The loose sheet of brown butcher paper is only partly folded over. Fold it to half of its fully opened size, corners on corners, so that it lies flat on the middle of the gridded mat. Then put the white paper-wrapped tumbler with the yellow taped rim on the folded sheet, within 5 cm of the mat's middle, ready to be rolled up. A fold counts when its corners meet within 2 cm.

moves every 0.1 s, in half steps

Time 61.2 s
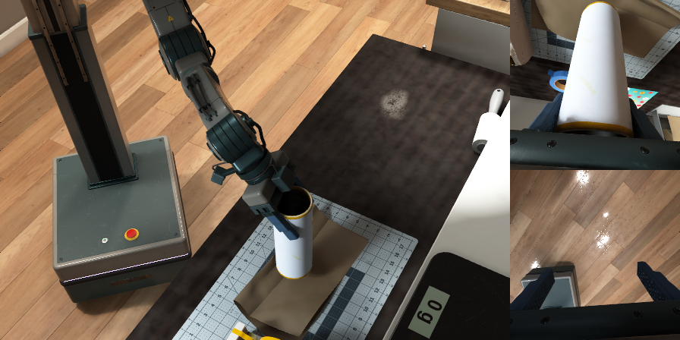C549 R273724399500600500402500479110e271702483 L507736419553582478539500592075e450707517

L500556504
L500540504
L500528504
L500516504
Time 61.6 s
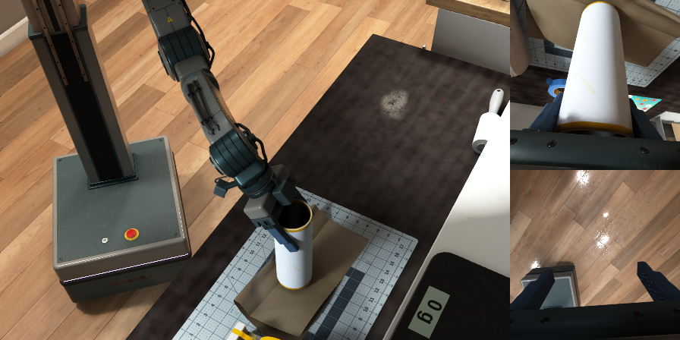C549 R273724399500600500402500479110e271702483 L508744419553582477539500592075e449708518

hold
L500500504
hold
hold
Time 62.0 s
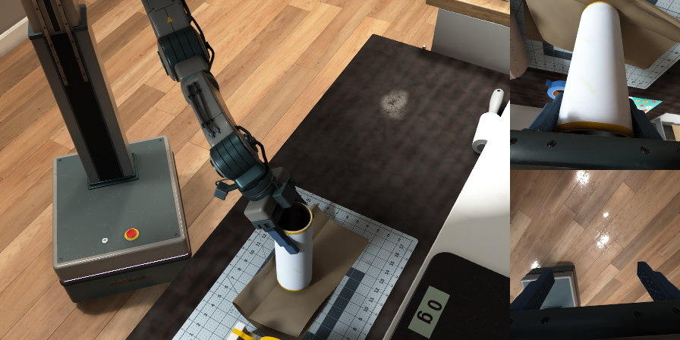C549 R273724399500600500402500479110e271702483 L508746419553582477539500592075e449709518

hold
hold
hold
L500496504
L502496504
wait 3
L500498504
L500500504500500500534
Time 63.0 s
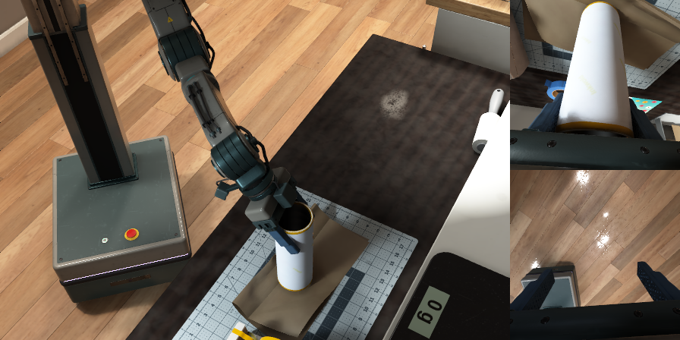C549 R273724399500600500402500479110e271702483 L508746420553582478539500592075e449709518

hold
hold
L500496502
hold
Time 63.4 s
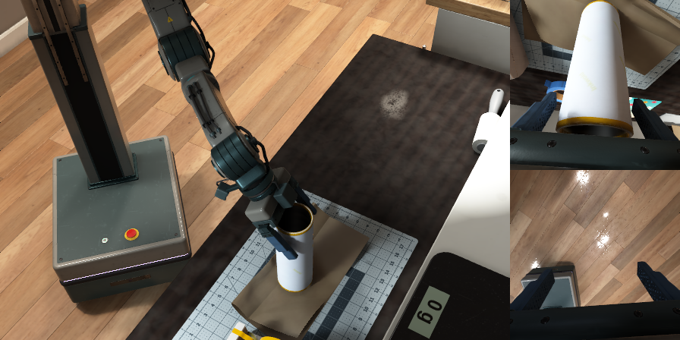C549 R273724399500600500402500479110e271702483 L508746420553582478539500592108e449709518

hold
hold
hold
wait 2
L498494504
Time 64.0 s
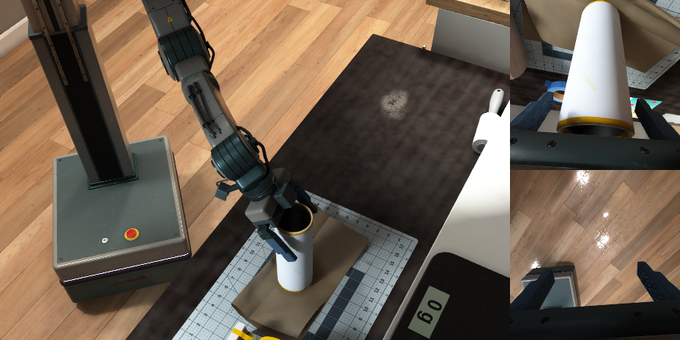C549 R273724399500600500402500479110e271702483 L508746420553582478539500592109e449709518

L493486505
L485476509
L470452515
L456430522
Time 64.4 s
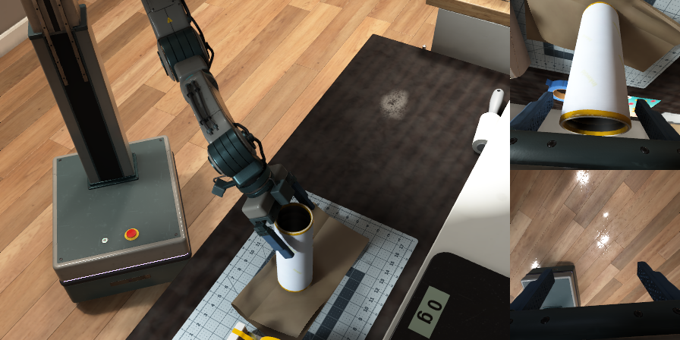C549 R273724399500600500402500479110e271702483 L506743421553582478539500592109e448710519

L443408529
L434400536
L434414562
L440434587
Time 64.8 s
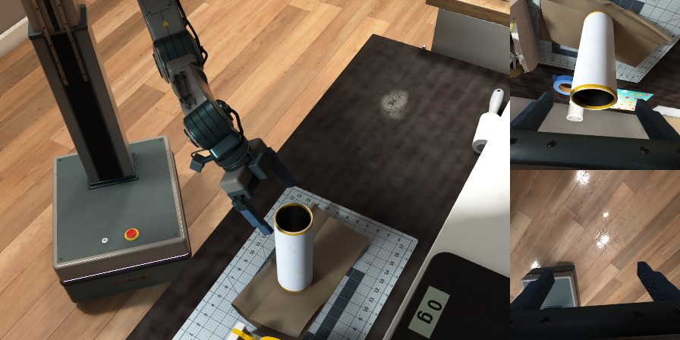C549 R273724399500600500402500479110e271702483 L498731425553582477539500592109e445714521

L448458604
L456472606
L468484589
L478490566
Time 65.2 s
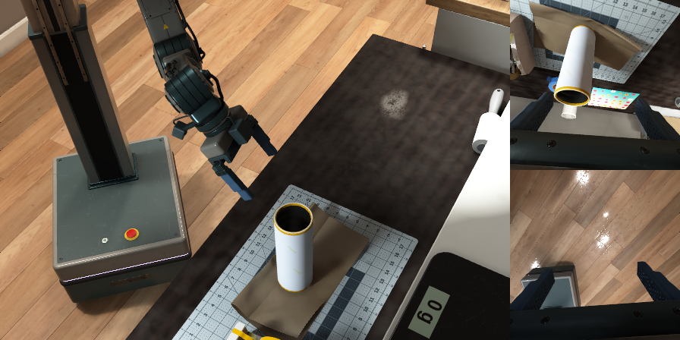C549 R273724399500600500402500479110e271702483 L490724440553582477540500592109e443722532

L488494539
hold
hold
hold
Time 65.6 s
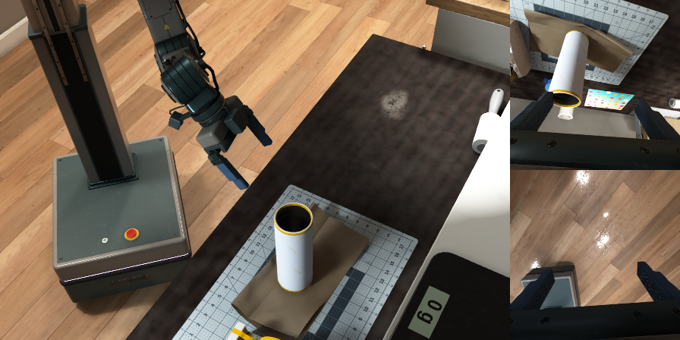C549 R273724399500600500402500479110e271702483 L487723446553582477539500592109e442724535

hold
hold
L508508505502502502494
L515520507503504506479
L533546511505508511500
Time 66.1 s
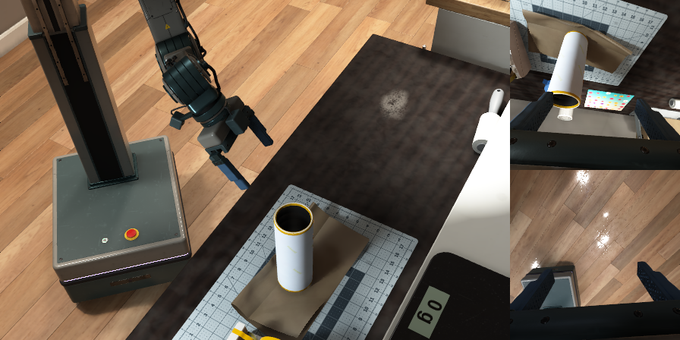C549 R273724399500600500402500479110e271702483 L488724446552582478540499592109e444724535

L547570516508514517460
L562592522510518521500
L570604527512520525469
L574610529514522525500
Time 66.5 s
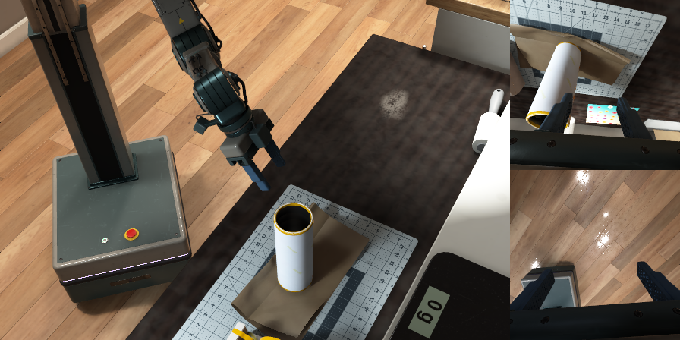C549 R273724399500600500402500479110e271702483 L497738449542588479548499588050e454724542

L574612527514522527490
L568618524514520527500
L561620518516516528500
L549620511516510528500
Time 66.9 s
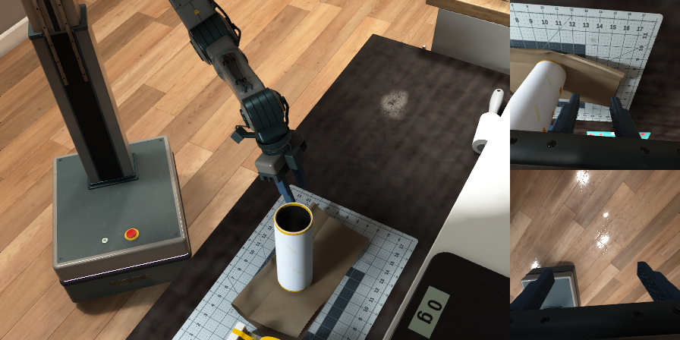C549 R273724399500600500402500479110e271702483 L508757452526595483557499582040e464720546

L536614503516504526500
L518600506
L499582508507500511500
L487568511
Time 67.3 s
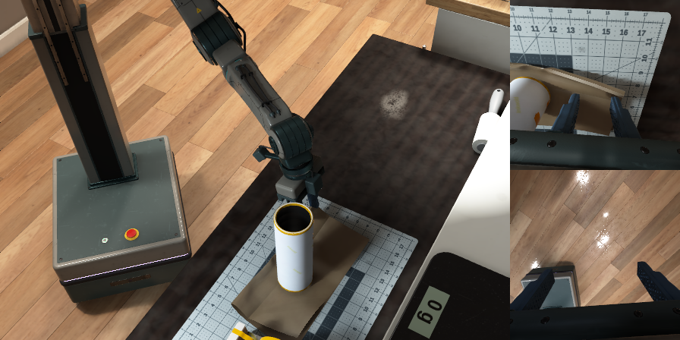C549 R274724398500600500402500479110e271702483 L512774452515598489559500581040e465716541

L483558512
L485554511
L489548509
L493540507
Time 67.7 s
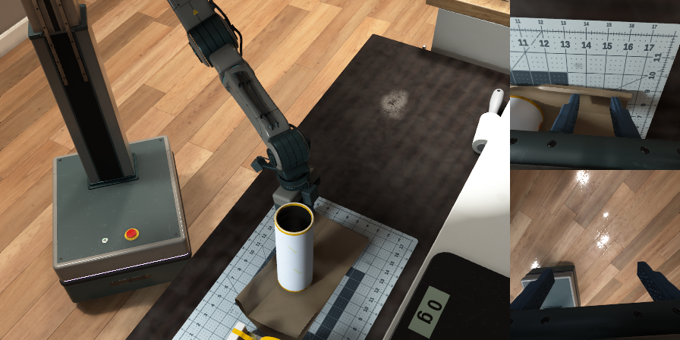C549 R273724399500600500402500479110e271702483 L510783454514599490559500581040e463718540

L493528505
L496508504
L496484504
L498450504
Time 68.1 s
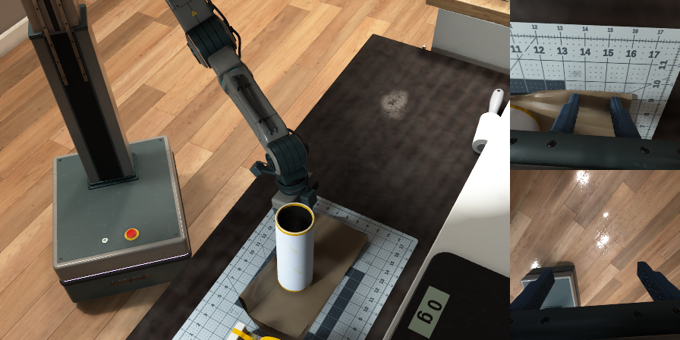C549 R273724399500600500402500479110e271702483 L509786454514599490559500581040e462718541

L495422506
L485398513496500496500
L470386521493500489500
L453384532489500485500
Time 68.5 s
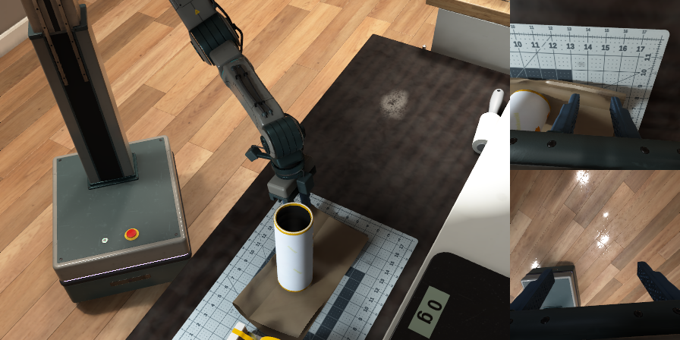C549 R274724399500600500402500479110e271702483 L508773455516598488559500581040e464720546

L442388539488500481500
L438396540486500481500
L442408539486500481500
L453428532489500487500
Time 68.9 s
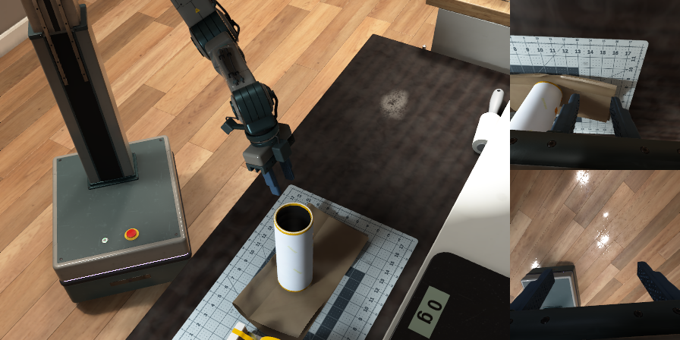C549 R273724399500600500402500479110e271702483 L499756461526595481559500581040e462726557

L468450523493500491500
L481470514
hold
L496494504500500498500
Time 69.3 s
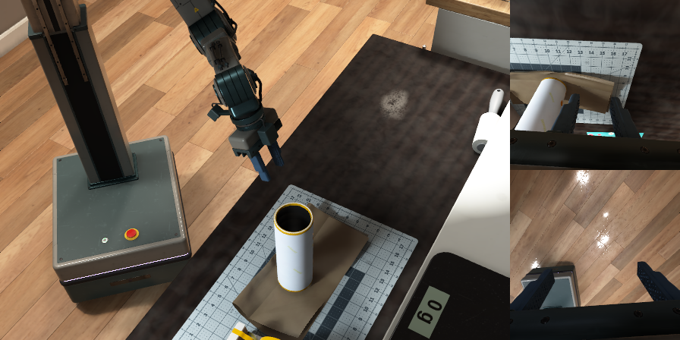C549 R273724399500600500402500479110e271702483 L495750464530593478559500581040e461727561

hold
hold
hold
hold
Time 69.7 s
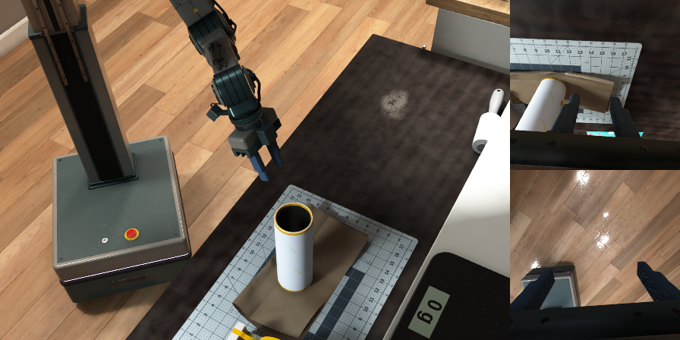C549 R273724399500600500402500479110e271702483 L494750464530593478559500581040e461728561

hold
hold
hold
hold
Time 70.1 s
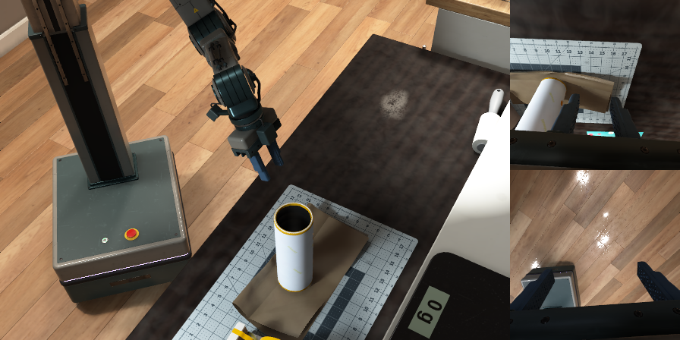C549 R273724399500600500402500479110e271702483 L494750464530593478559500581040e461728560

hold
hold
hold
hold
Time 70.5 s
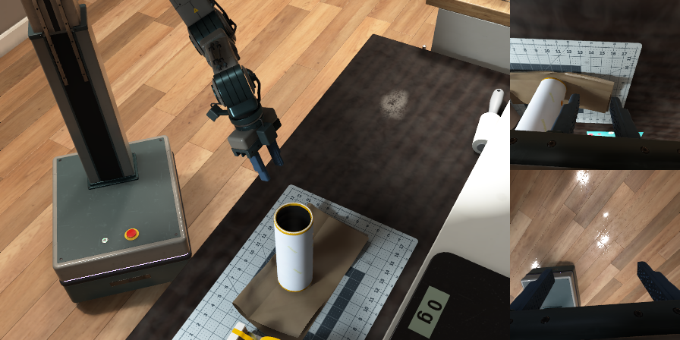C549 R273724399500600500402500479110e271702483 L494750464530593478559500581040e461728560

done
